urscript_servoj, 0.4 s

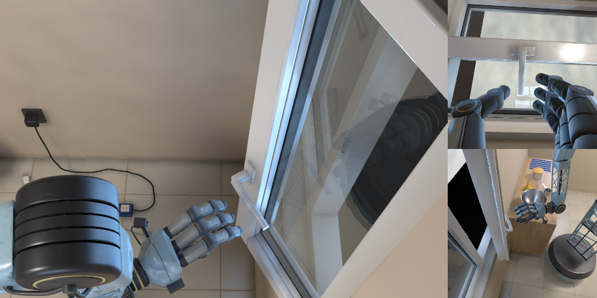R joints 41 60 7 131 -23 -98 -9, 666 -302 1170, 97 -25 1, -1 0 100, 46, tips 0 -36 176, 30 33 178, 0 33 178, -30 33 178. Torso joints 771. Camera 350 -566 2271, 35 31 -88, 71 -71 4
servoj([0.7219, 1.0416, 0.1187, 2.2898, -0.4073, -1.7107, -0.1608])
rq_move(178)
set_thumb([0.000, -0.036, 0.176])
set_index([0.030, 0.033, 0.178])
set_middle([0.000, 0.033, 0.178])
set_ring([-0.030, 0.033, 0.178])
set_torso([0.771])

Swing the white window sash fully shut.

servoj([0.7031, 1.0397, 0.1354, 2.2086, -0.3751, -1.6305, -0.1395])
rq_move(201)
set_thumb([0.000, -0.029, 0.175])
set_index([0.030, 0.026, 0.178])
set_middle([0.000, 0.026, 0.178])
set_ring([-0.030, 0.026, 0.178])
